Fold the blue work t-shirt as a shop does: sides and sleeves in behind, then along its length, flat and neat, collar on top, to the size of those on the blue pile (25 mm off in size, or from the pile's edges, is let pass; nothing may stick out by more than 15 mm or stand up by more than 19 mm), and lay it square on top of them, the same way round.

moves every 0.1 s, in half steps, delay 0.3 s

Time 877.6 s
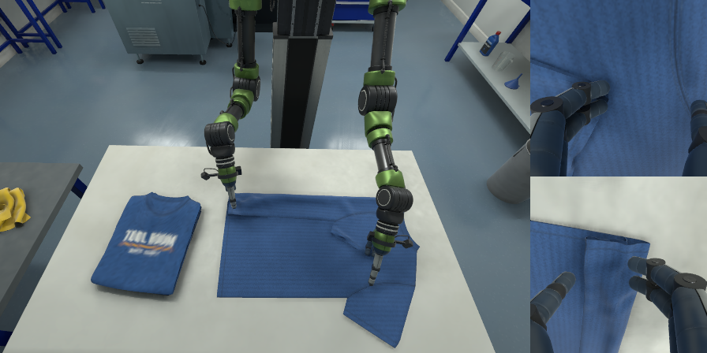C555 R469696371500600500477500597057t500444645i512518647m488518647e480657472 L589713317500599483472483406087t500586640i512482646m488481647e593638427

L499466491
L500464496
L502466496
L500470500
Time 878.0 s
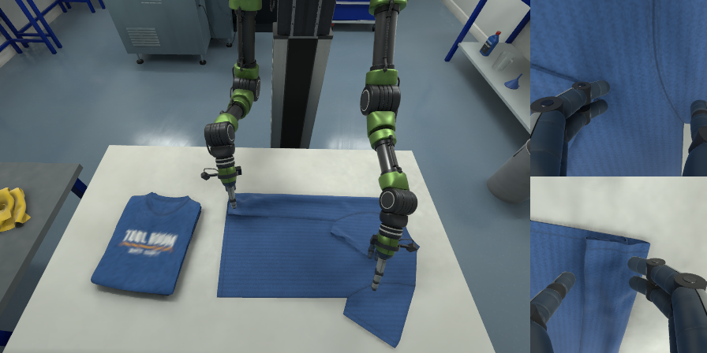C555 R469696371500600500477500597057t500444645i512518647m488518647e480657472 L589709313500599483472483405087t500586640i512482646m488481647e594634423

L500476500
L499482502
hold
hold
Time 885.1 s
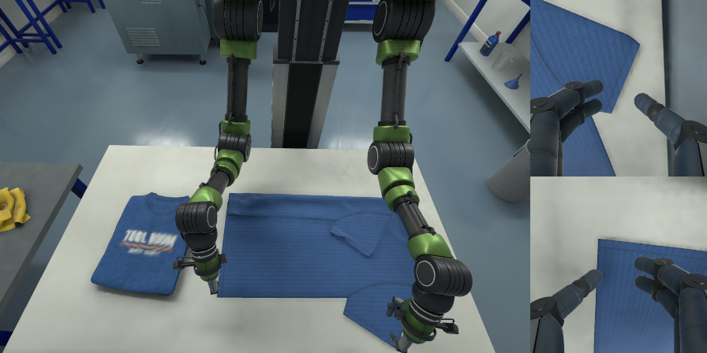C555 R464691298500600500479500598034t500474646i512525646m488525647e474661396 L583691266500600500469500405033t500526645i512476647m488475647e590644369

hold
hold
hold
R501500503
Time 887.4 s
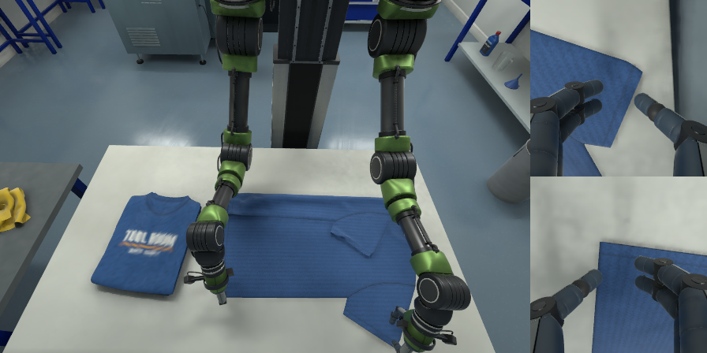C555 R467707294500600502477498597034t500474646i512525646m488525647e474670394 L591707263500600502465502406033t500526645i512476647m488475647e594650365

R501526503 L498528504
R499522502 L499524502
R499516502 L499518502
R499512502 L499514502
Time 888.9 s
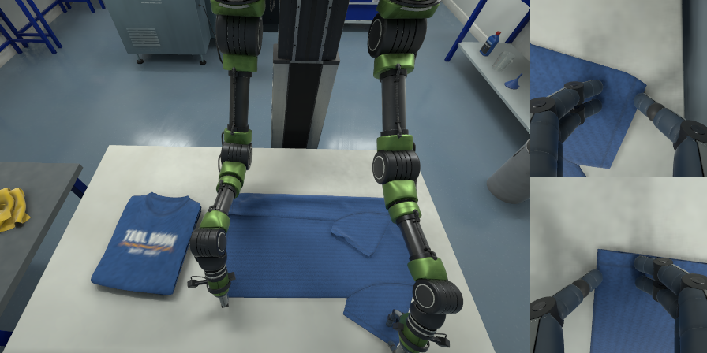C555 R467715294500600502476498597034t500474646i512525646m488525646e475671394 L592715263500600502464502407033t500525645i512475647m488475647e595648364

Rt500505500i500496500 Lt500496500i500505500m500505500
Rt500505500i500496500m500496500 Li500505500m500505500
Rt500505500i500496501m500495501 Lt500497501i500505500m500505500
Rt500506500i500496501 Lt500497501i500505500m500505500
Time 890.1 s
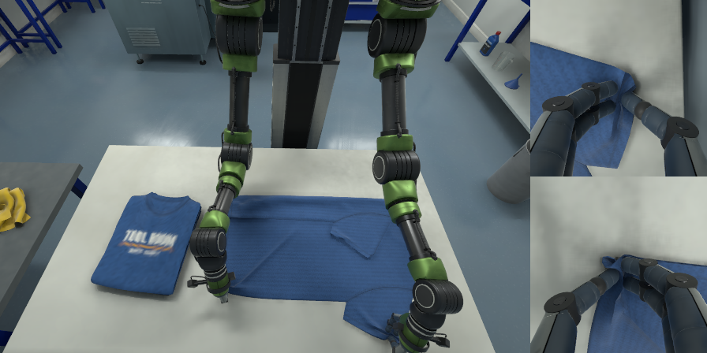C555 R467715294500600502476498597001t500492646i512511647m488511647e475671394 L592715263500600502464502407003t500511646i512491647m488491647e594648364

Rt500506497i500496498m500495498 Li500507499m500507499
Rt500510495i500493497m500492497 Lt500494498i500504498m500505498
Rt500512495i500492497m500491497 Lt500490496i500506496m500507496
Lt500488495i500507496m500507496
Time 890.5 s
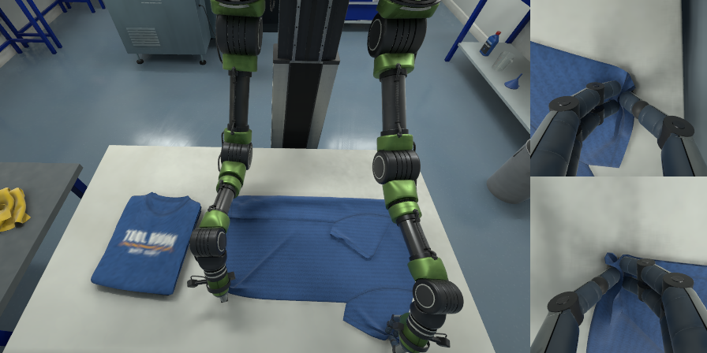C555 R467715294500600502476498597000t500493647i512509647m488510648e475671394 L592715263500600502464502407000t500510646i512494648m488495648e594648364

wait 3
R501502503t500513494i500491497m500490496 L500500504t500488495i500509496m500509496
R501496503t500517491i500487495m500487494 L500494504t500483493i500512495m500513494
R501492503498500499500t500519490i500486494m500485494 L500486504498500499500t500482491i500513494m500514493
R500488504496500500500 L501478507496500500500
R499484506494500499500m500486494 L501468513494500499500i500513494
R501482509493500501500 L500458515492500499500
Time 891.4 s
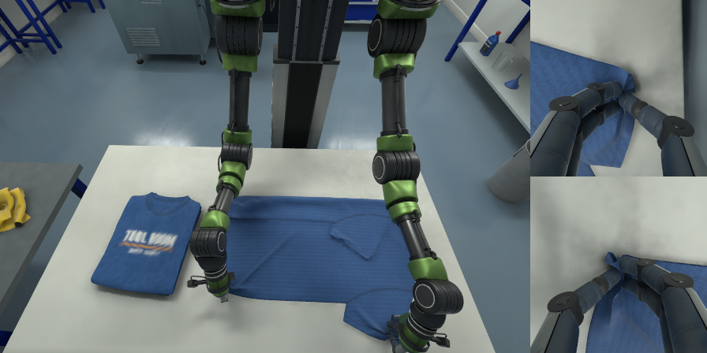C555 R467715294500600502476498597000t500494646i512509647m488509647e475671394 L592715263500600502464502407000t500508646i512495647m488496647e594648364

R501480509491500501500 L500454520492500499500
R501480509491500501500 L499456522491500501500
R501480509491500501500 L500458524491500501500
R500482511491500501500 L500458524491500501500
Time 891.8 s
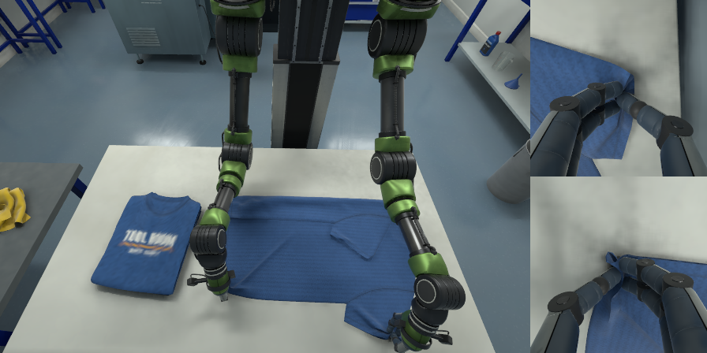C555 R467713294500600500476500597000t500494646i512509647m488509647e475672396 L592711264500600500464500407000t500507645i512496647m488496647e594652367

R500480511491500501500 L500460524491500501500
R499482513491500501500 L500462526493500501500
R500484511492500499500 L500466524493500501500
R500488511494500499500 L499472523494500499500
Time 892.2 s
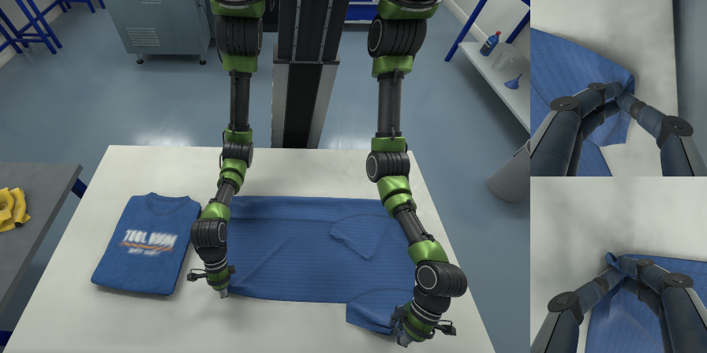C555 R467710295500600495476505597000t500494646i512509647m488509647e475673399 L592704267500600495464495407000t500507645i512496647m488496647e594657372

R501490507496500500500 L499478517
L499486513
R500496504 L501490507
L500494504
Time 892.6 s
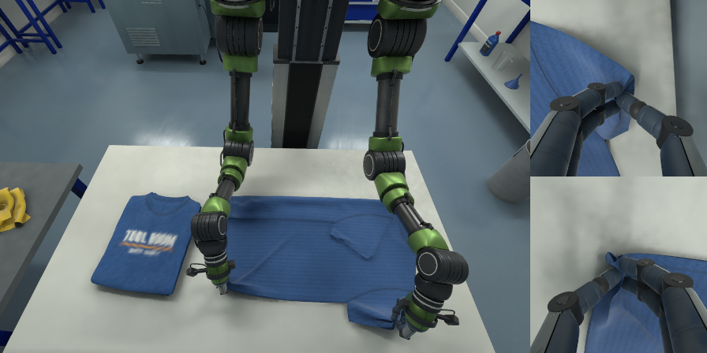C555 R467708297500600491476509597000t500494646i512509647m488509647e475675402 L592699270500600490464491407000t500506645i512496647m488496647e594661377

hold
hold
hold
hold
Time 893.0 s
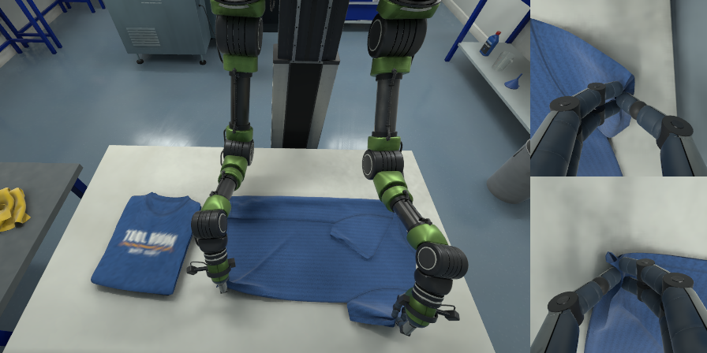C555 R467707297500599490476510597000t500494646i512509647m488509647e476675403 L592697271500599490464490407000t500506645i512496647m488496647e594662378

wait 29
R501498503498500499500
R501496503 L500496504497502501500
R500496504 L501492509
R500494504496500500500 L502488512496500500500
R499492506 L502482516496500500500
R501490509494500499500 L500478520496500500500
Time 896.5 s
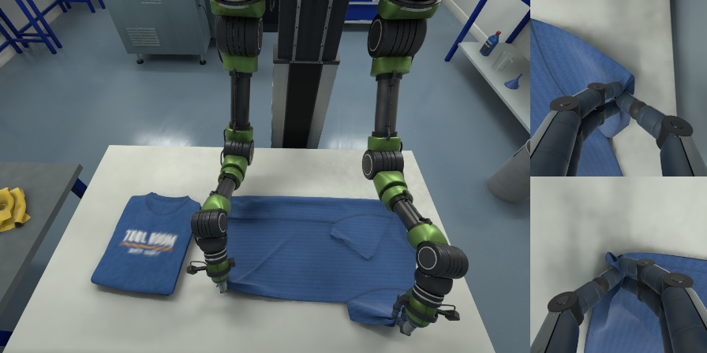C555 R467707297500599489476510597000t500494646i512509647m488509647e476675403 L592697271500599489464490407000t500506645i512496647m488496647e594662378

R500488511494500499500 L500474524494500499500
R502486512491500501500 L501472529494500499500
R501484513491500501500 L500468535491500501500
R500484515491500501500 L501464538491500501500
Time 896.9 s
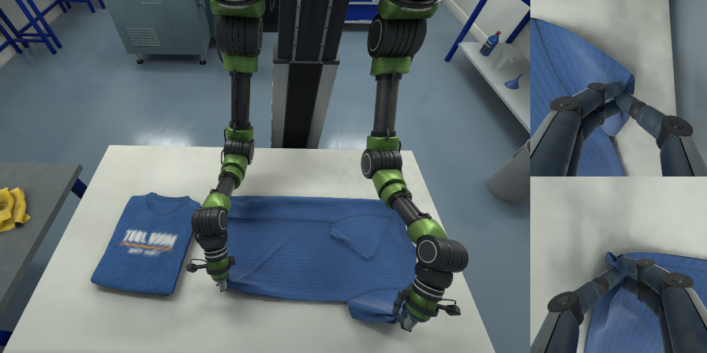C555 R467706298500599487476513596000t500494646i512509647m488509647e476676404 L592694273500599487464487408000t500506645i512496647m488496647e594664380

R499482517489500500500 L501464544489500500500
R501484518489500500500 L500464546489500500500
R500484520488500502500 L501464548489500500500
R501484518488500502500 L501464548488500502500
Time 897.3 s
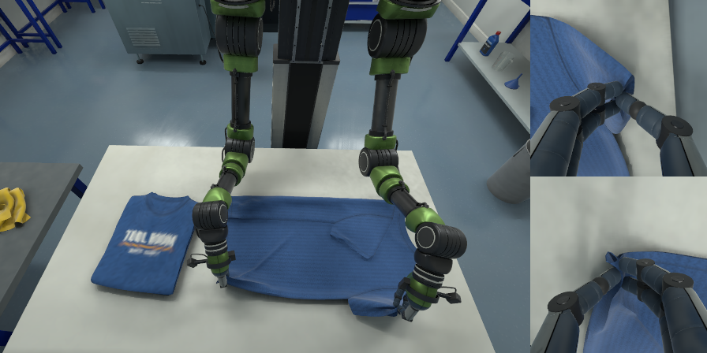C555 R467704299500598482476517596000t500494646i512509647m488509647e476677408 L592690278500598482464483408000t500505644i512495647m488498646e594667385

R500486520488500502500 L500466550488500502500
R500486520487500499500 L501468553488500502500
R500488520487500499500 L500470555489500500500
R500488520487500499500 L502472555489500500500
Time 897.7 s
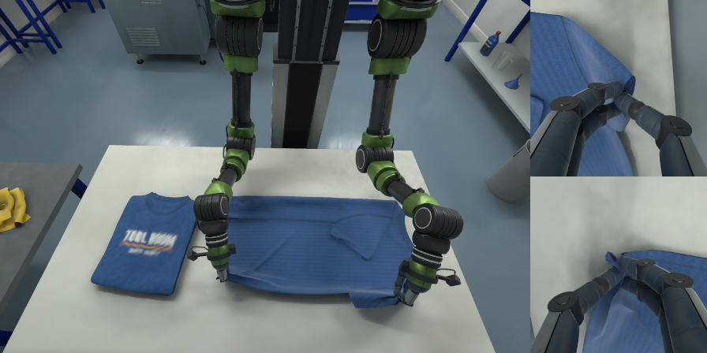C555 R467702302499597476476523594000t500494646i512509647m488509647e477679412 L592684285500597476464478410000t500504644i512495647m488499646e594671391

R500488520488500502500 L501474557489500500500
R499490522488500502500 L501476559489500500500
R501490522488500502500 L500480561489500500500
R500494524489500500500 L499484563489500500500
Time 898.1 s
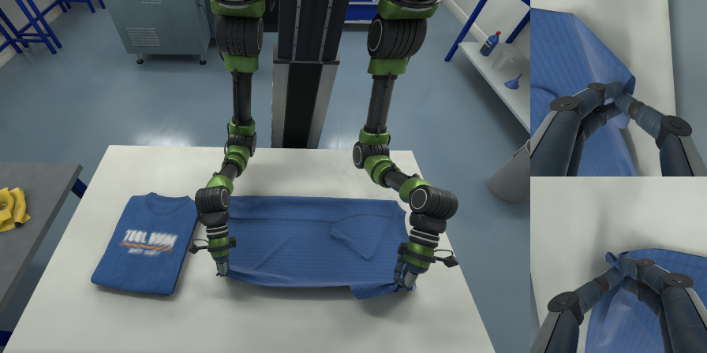C555 R468700305500595470476529593000t500494646i512509647m488509647e477680417 L592680293499595470464472411000t500504644i512495647m488499646e594675399

R501494522487500499500 L501488564488500502500
R499498522487500499500 L501494564488500502500
R499500522487500499500 L501502564488500502500
R501504522488500502500 L501510564489500500500
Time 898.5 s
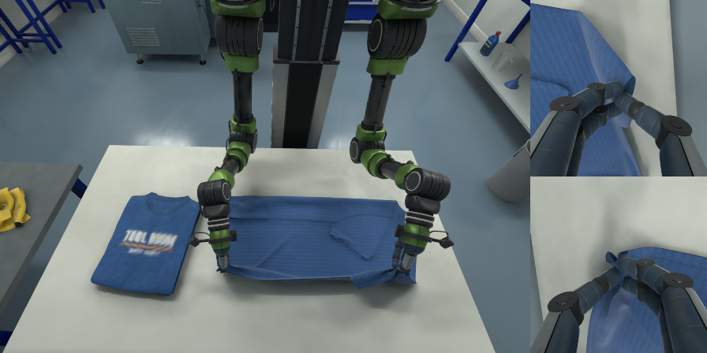C555 R468699308499593464476534591000t500494646i512509647m488509647e478681423 L592677302500593464464467413000t500504644i512495647m488499646e593678408

R501506522488500502500 L502516562489500500500
R501508522488500502500 L501518559489500500500
R500508520489500500500 L501522557488500502500
R500510520487500499500 L500524556488500502500
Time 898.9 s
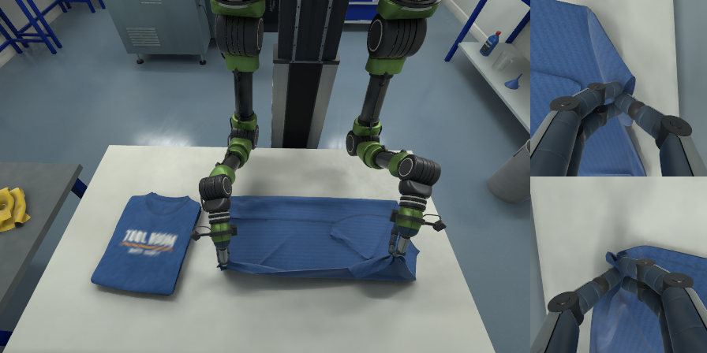C555 R468699311499591458476540588000t500495646i512509647m488509647e479682429 L592677312499591459464461415000t500504644i512495647m488499646e593681419

R499510517487500499500 L500528555488500502500
R499510517487502501500 L501528553487500499500
R499510517488502502500 L500530550487500499500
R500512515488500502500 L501532548487500499500
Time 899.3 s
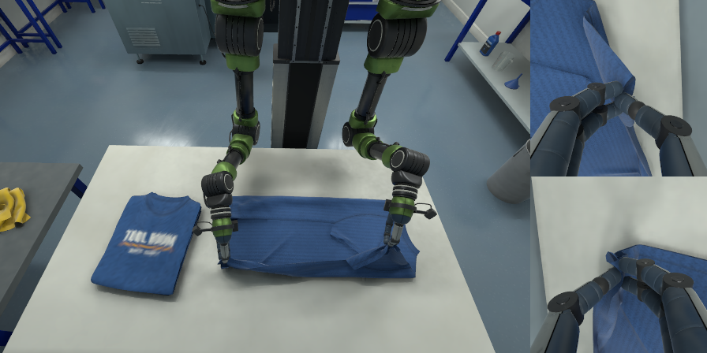C555 R468700313499588453476545586000t500495646i512509647m488509647e480683435 L592681320499588453464456418000t500504644i512495647m488499646e592683433

R502514516489500500500 L500532546489500500500
R501514513487500499500 L501534544488500502500
R501514513487500499500 L501534542488500502500
R501512513487500501500 L501536542488500502500
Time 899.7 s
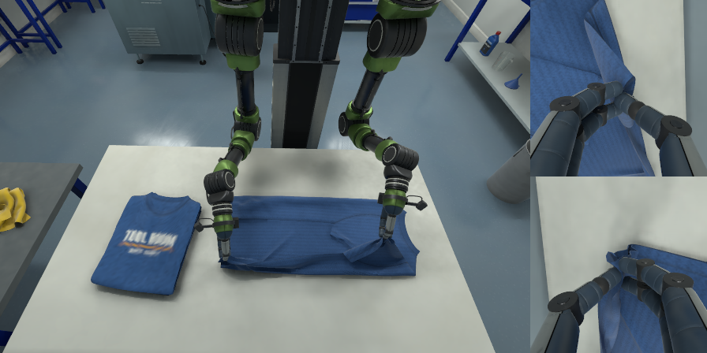C555 R468702315499585448476551583000t500495646i512509647m488509647e481683441 L592685327499585447464451421000t500504644i512495647m488499646e590682447

R501512513488500502500 L500536539487500499500
R501512513488500502500 L501536538489500500500
R500512511489500500500 L501536533489500500500
R500512511491500501500 L501532529491500501500
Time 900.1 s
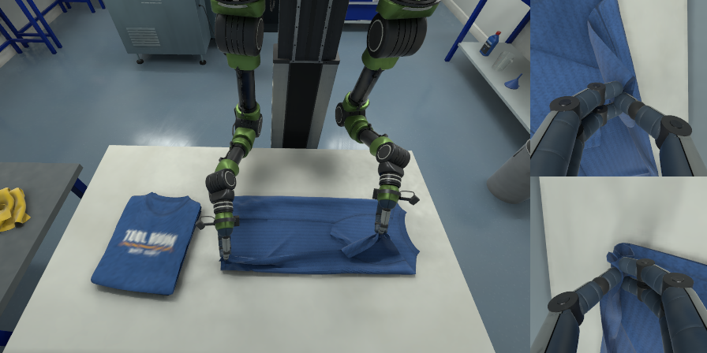C555 R468704317499582442476556579000t500495646i512509647m488509647e482683446 L592691334498582442464446424000t500504644i512495647m488499646e588680459

R499510508491500501500 L500530524491500501500
R499510506 L500526520
R499508506494500499500 L501522518494498499500
L501516513
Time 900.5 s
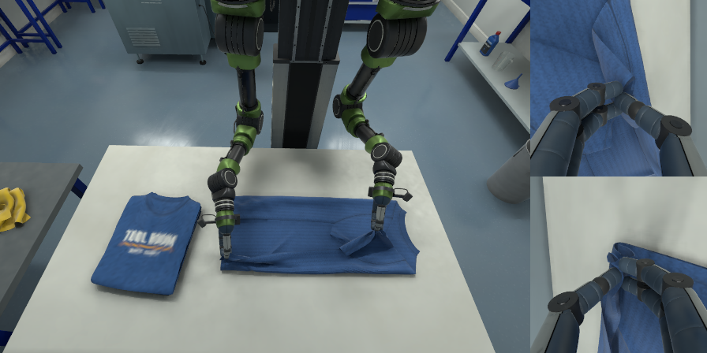C555 R468706319499578438476560576000t500495646i512509647m488509647e483682450 L592696338498578438464442427000t500504644i512495647m488499646e586677469

R500504504 L500512511496500500500
R501502503497500501500 L499508506
hold
hold
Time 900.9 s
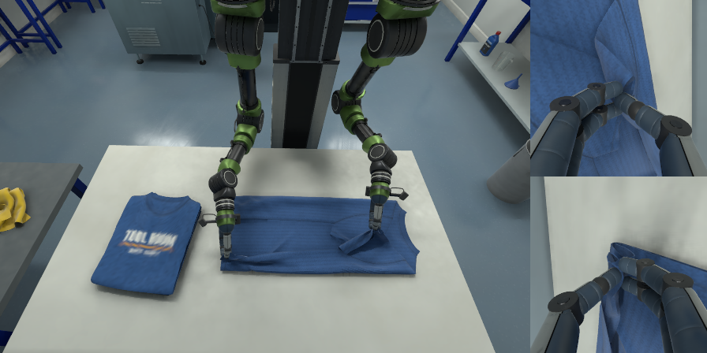C555 R468708319499576435476562574000t500495646i512509647m488509647e484682452 L592699341499577436464440429000t500504644i512495647m488499646e585675474

hold
hold
R499498502
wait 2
L500502504
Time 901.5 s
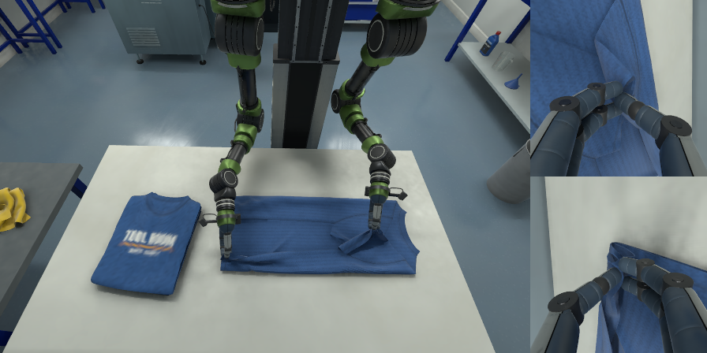C555 R468708319498576435475563574000t500495646i512509647m488509647e484682453 L592700341498576435464439429000t500504644i512495647m488499646e585675475

R500500504 L499504506
R501502509503500499500 L501508509503500499500
R501504513504500500500 L502512512504500500500
R500504515507500499500 L500516515506500501500
R501506518 L501520518506500501500
R501506518507500499500 L500522520506500501500
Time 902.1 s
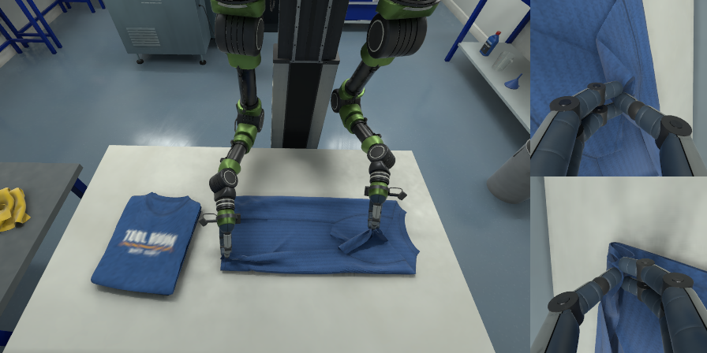C555 R468708320499576435476563574000t500495646i512509647m488509647e484682453 L592701342499576435464439429000t500504644i512495647m488499646e585675475

R501506518506500501500 L500522520507500499500
R501506518508500501500 L500522520507500499500
R501506518508500501500 L501522518507500499500
R501506518507500499500 L501522518506500501500
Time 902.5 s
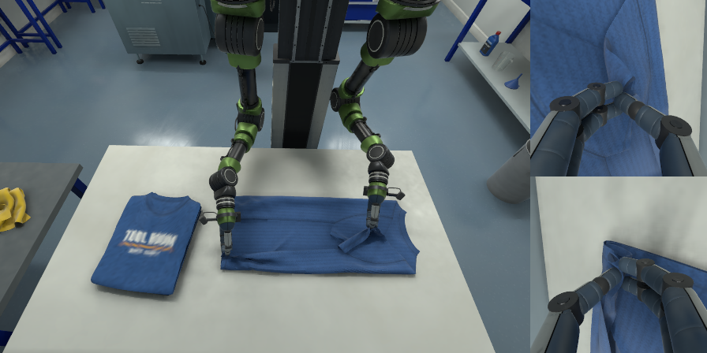C555 R468709322499578438476560576000t500495646i512509647m488509647e484682454 L592704344498578438464442427000t500504644i512495647m488499646e584674476

R499504517507500499500 L500520515506500501500
R499504513 L501516513
R500502511 L500510511504500500500
hold
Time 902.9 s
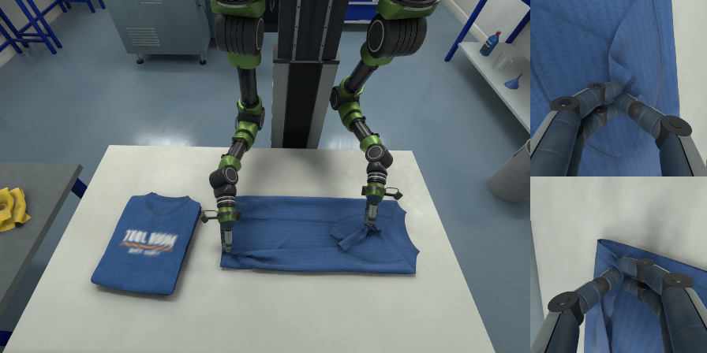C555 R468710325499581441476557579000t500495646i512509647m488509647e485682455 L592708347499581441464444425000t500504644i512495647m488499646e584673478

hold
hold
hold
R500498500513500501500t500515492i500488495m500488495 L500500500511500500500t500489494i500511494m500508495
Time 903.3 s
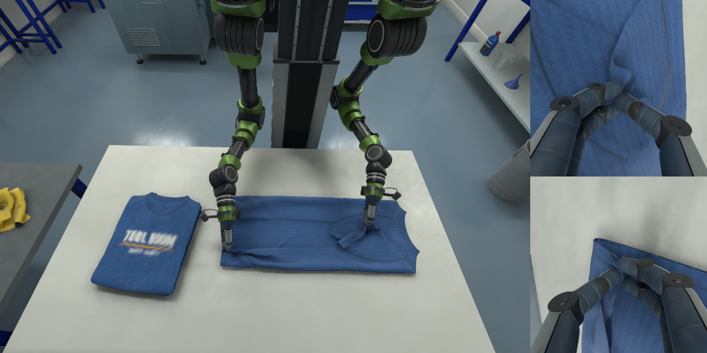C555 R468711327499582443476556580000t500495646i512509647m488509647e485682456 L592710348499582443464446424000t500504644i512495647m488499646e584673479

R500498500526500500500t500503496i500498497m500497497 L500498500524500500500t500500498i500501497m500497498
R501496498535500500500t500488499i500509499m500509499 L501498498535500500500t500514501i500487499m500485500
R498498499540500498500t500482500i500514500m500514500 L503498497542500499500t500520502i500485500m500481501
R498498499542500499500t500481501i500515501m500516501 L503498497544498499500t500520503i500481501m500482502
R497498501544500499500t500489501i500509501m500509501 L504496500544498499500t500510501i500489501
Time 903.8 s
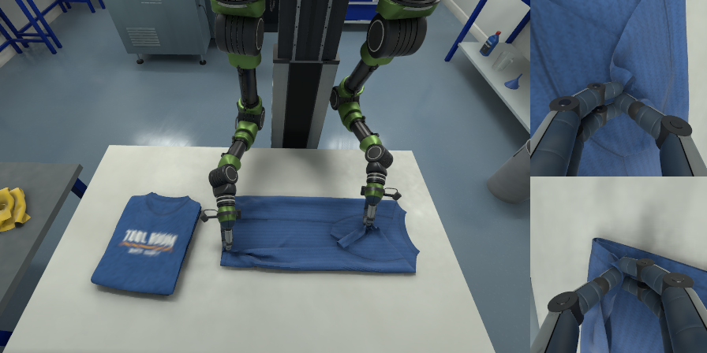C555 R468711327499584446475552582000t500494646i512509647m488509647e484682454 L592710349498584446464449422000t500504643i512495647m488498645e584674477

R497496501544500499500t500496500m500503500 L504498500542498499500
R499496502544502499500 L504498502542500499500i500499500
R499496502544502499500 L502498501542500499500
R499498502542500499500 L502498501544500499500m500499500
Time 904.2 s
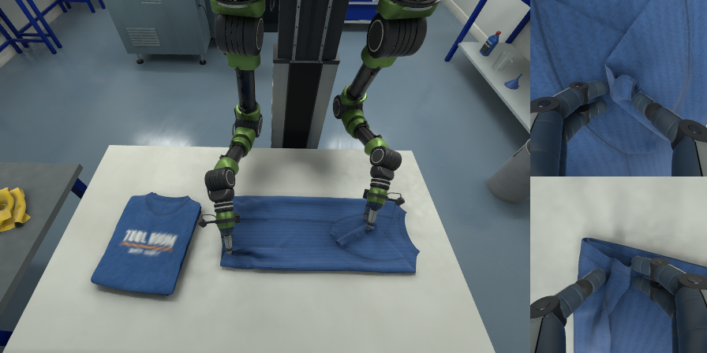C555 R468711327500594466476533591030t500476646i512523647m488523647e482683444 L592710348499594466464468413028t500524646i512478646m488480646e587678467

R498496499542500499500 L503498499544500499500
R499498502541500500500 L503498499542500499500
R498500504535500500500 L503500503536500498500
R500504511529500499500 L501506509529500499500
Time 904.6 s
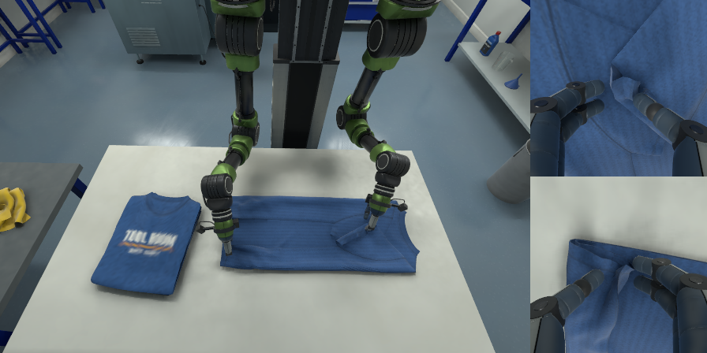C555 R468711327500599488476511596030t500476646i512523647m488523647e479683432 L593710349500599488464488408030t500524645i512477647m488478647e589681454

R498508514524500500500 L503510514524500500500
R499510517520500500500 L501512518520500500500
R500506520513500499500 L502508520513500499500
R500504524 L500504524
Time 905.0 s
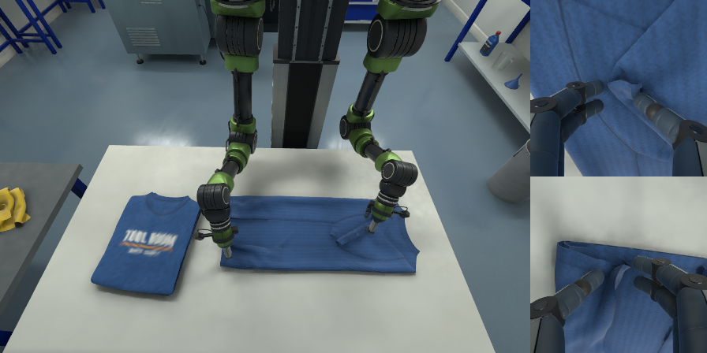C555 R467711328500600508476492597030t500476646i512523647m488523647e478681422 L593710349500600508464508407030t500524645i512477647m488477647e591683442

R501502529 L501502529
R499500532 L501500533
R499500532 L501500533
R500498530 L502500531t500499500
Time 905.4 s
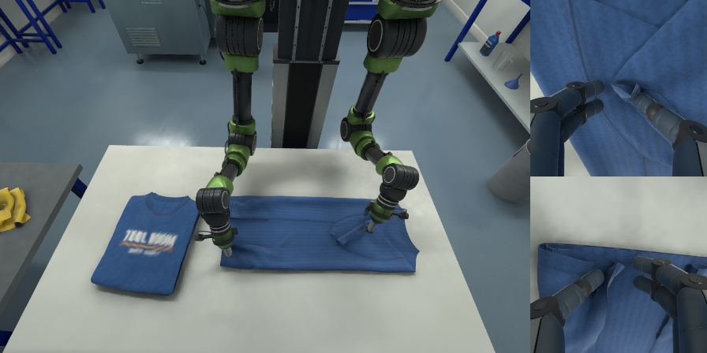C555 R467713331500599517476484596030t500476646i512523647m488523647e477681420 L593712352500599517464516408030t500525645i512477647m488477647e591683440

R502500531 L500500530
R503500529 L500500530
R502500531 L502500531
R502500531 L502500531
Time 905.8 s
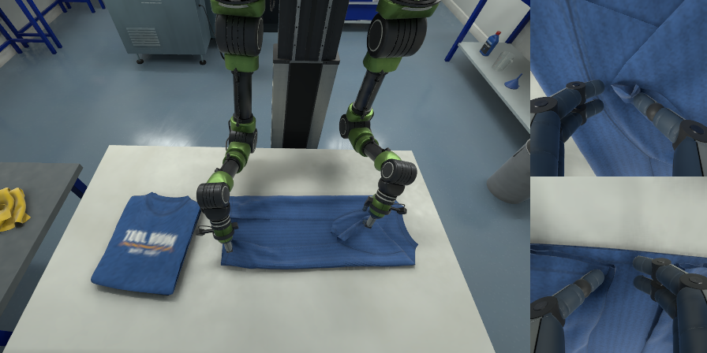C555 R467713336501599517476484596031t500476646i512523647m488523647e478681424 L593712357500599517464516408030t500525645i512477647m488477647e591683445

R500498530 L502500531
R500498530 L500500530
R501492529 L501494529
R500484524497500501500 L500486524497500501500
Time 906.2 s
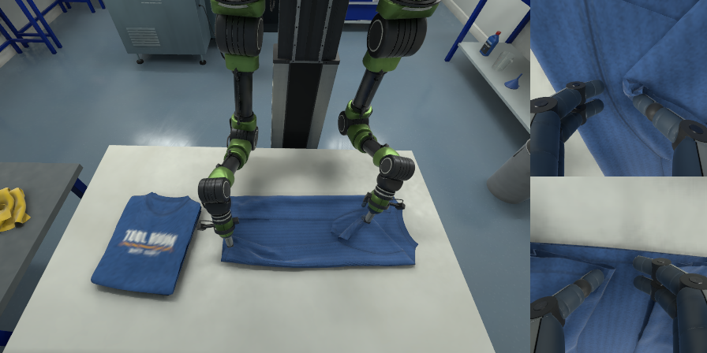C555 R468713340501599517476484596031t500475646i512523647m488523647e479682428 L594712361501599517464516408030t500524645i512477647m488477647e590682449

R501478522496500500500 L500478520496500500500
R501474518493500501500 L501474518494500499500
R500468515491500501500 L500468515491500501500
R499462513487500501500 L501462513487500501500
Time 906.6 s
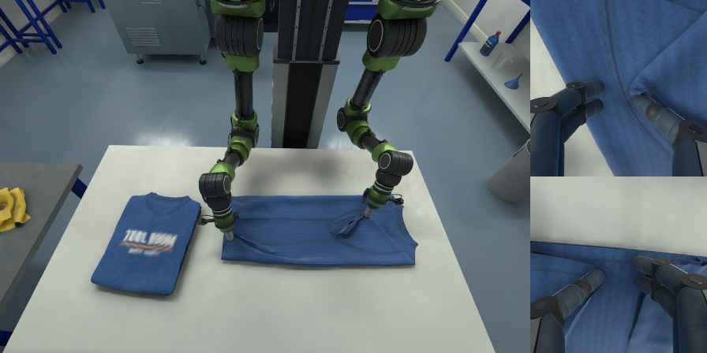C555 R468712344501599517476484596031t500475646i512523647m488523647e479683432 L594712365500599517464516408030t500524645i512477647m488477647e589682453

R500456511485500500500 L500458511485500500500
R501454509485500500500 L501458509485500500500
R499464506 L501468507
hold
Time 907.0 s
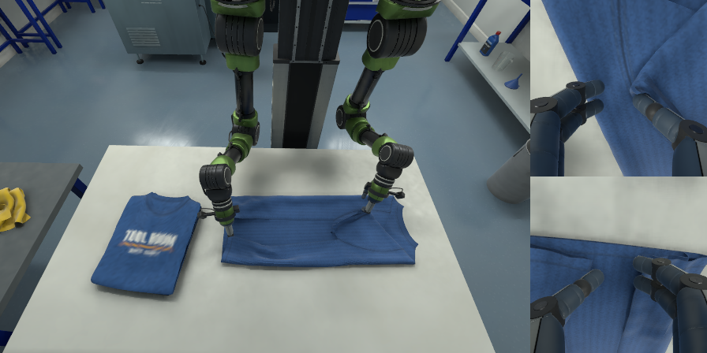C555 R468708346500599512476488596031t500475646i512523647m488523647e480683435 L594707368500599512464512407030t500524645i512477647m488477647e589681457

R501492503 L501492503
hold
hold
hold
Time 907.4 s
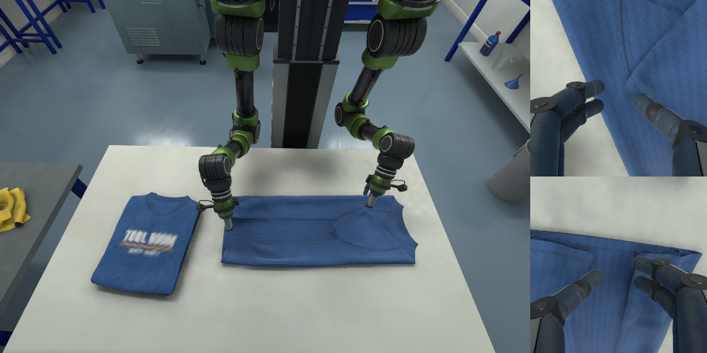C555 R468702347500600506476494597031t500475646i512523647m488523647e480683437 L594702368500600506464505407030t500524645i512477647m488477647e588680459

L499498502
R499488502e500490500 L499490502e499490502
R499474502e500476500 L499474502e499474502
R500452500e500458500 L499454502e500458500
R501436503e499446497 L501436503e501448498
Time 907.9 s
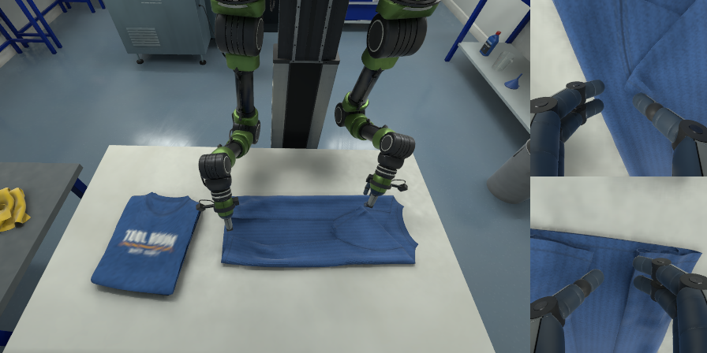C555 R468702347500600506476494597031t500475646i512523647m488523647e480683437 L594701368500600506464505407030t500524645i512477647m488477647e588680459

R501428503e500442496 L501428503e500442496
R501432503e499440497 L502432501e499440497
R499434502e501440498 L500434500e501440498
R500442500e501440503 L500442500e499438502
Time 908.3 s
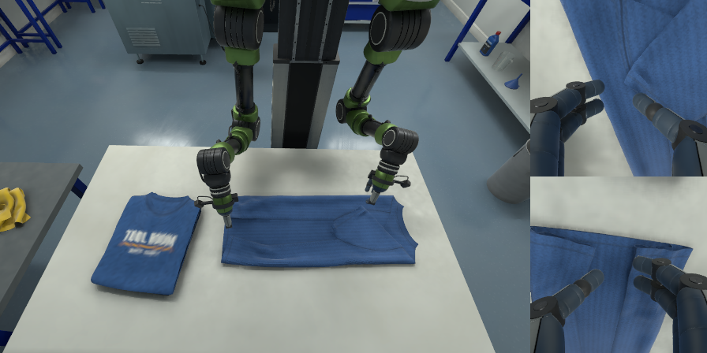C555 R468695347500600506476495597031t500475646i512523647m488523647e480678436 L594695368500600506464505407030t500524645i512477647m488477647e588675459

R499454502e501444507 L499454502e499440508
hold
hold
R501496503
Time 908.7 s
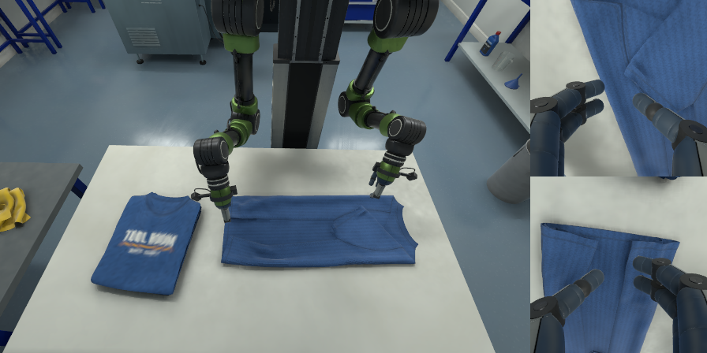C555 R468685347500600506476495597031t500475646i512523647m488523647e480668436 L594685368500600506464505407030t500524645i512477647m488477647e588666459

hold
hold
B500498501
B498491503
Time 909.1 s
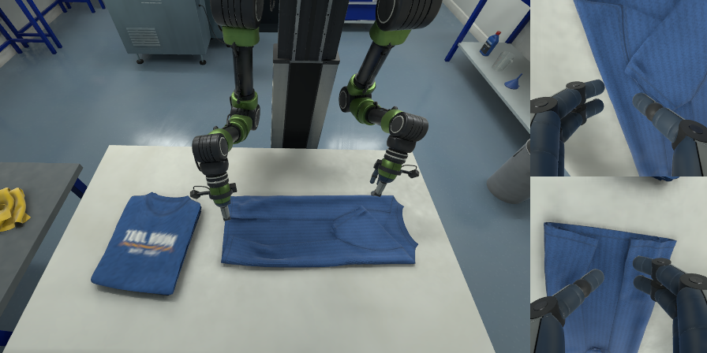C555 R468683347500600506476494597031t500475646i512523647m488523647e480664437 L594683368500600506464505407030t500524645i512477647m488477647e588661460

B496479508
L496496505498500499500 B494464513
R489500504498500499500 B493452517
B491443520
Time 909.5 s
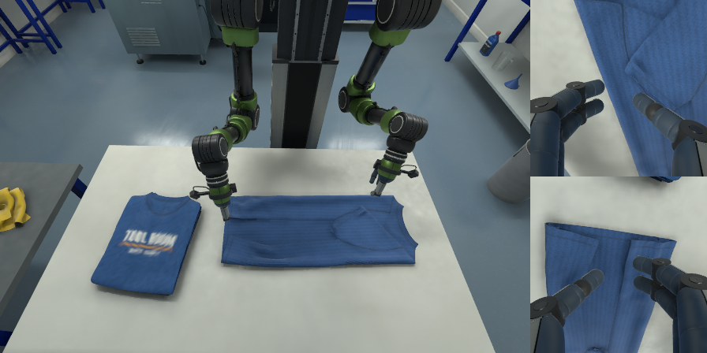C555 R467682347500600506476494597031t500475646i512523647m488523647e479664437 L593683369500600506464505407030t500524645i512477647m488477647e587661460

L493498501 B490437522
L500500500 B490435523
B490437523
B491443521
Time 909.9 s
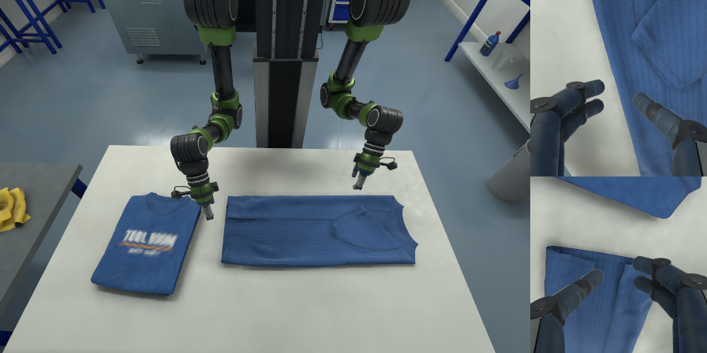C555 R452683348500600505471495596031t500475646i512523647m488523647e463664438 L576682376500600505469505405030t500524645i512477647m488477647e569661466

B492451518
B494462514
B496475509
hold
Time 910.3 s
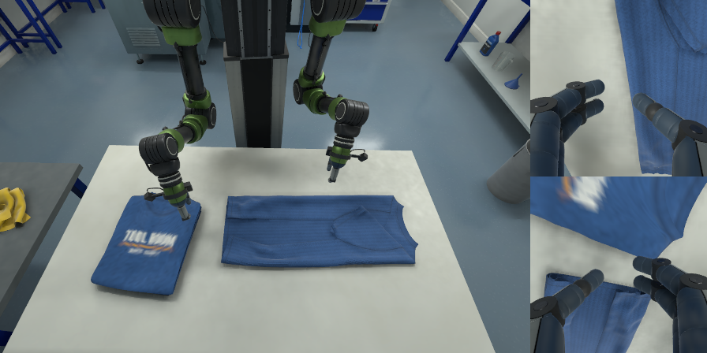C555 R433683347500600505465495594031t500475646i512523647m488523647e438664437 L556682383500600505475505403030t500524645i512477647m488477647e543661472

hold
hold
hold
hold
